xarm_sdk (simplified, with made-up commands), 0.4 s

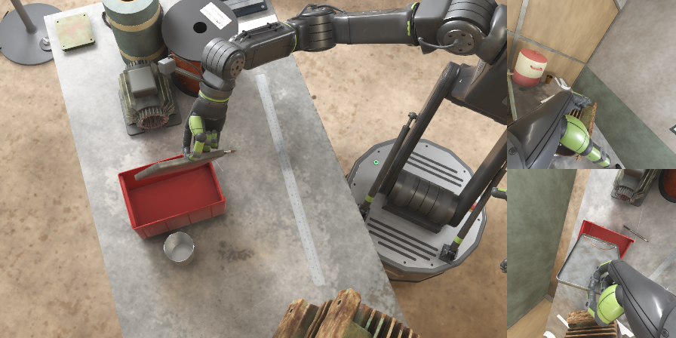R 474 -592 354, 90 33 -30, -16 -38 -91, 0, tips 18 41 106, 22 54 108, 6 45 63, -10 43 56, -22 42 51. L 407 -48 551, 40 -86 -31, -91 -41 -4, 96, tips 15 12 123, 21 -106 124, 4 -106 125, -13 -107 122, -28 -104 102. Camera 784 -346 1355, -33 -12 -94, -44 90 4
right.set_servo_cartesian([474.4, -591.7, 353.9, -108.1, -16.9, -64.3])
right.set_gripper_position(0)
right.move_thumb(18.3, 41.4, 106.1)
right.move_index(21.5, 54.5, 107.8)
right.move_middle(6.5, 44.7, 62.9)
right.move_ring(-9.7, 43.2, 55.7)
right.move_little(-22.0, 41.9, 50.8)
left.set_servo_cartesian([407.3, -48.1, 551.4, -171.8, -71.9, -73.5])
left.set_gripper_position(850)
left.move_thumb(15.0, 12.0, 123.1)
left.move_index(21.1, -105.6, 124.2)
left.move_middle(4.0, -106.2, 125.3)
left.move_ring(-12.6, -106.9, 121.5)
left.move_little(-28.1, -104.4, 102.2)

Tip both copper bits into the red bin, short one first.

right.set_servo_cartesian([474.3, -593.2, 354.3, -108.1, -17.5, -65.1])
right.move_thumb(19.6, 51.6, 100.1)
right.move_index(20.8, 43.7, 100.2)
right.move_middle(6.5, 44.8, 62.8)
right.move_ring(-9.8, 43.4, 55.6)
right.move_little(-21.6, 41.7, 51.2)
left.set_servo_cartesian([407.2, -47.7, 551.4, -171.7, -72.0, -73.6])
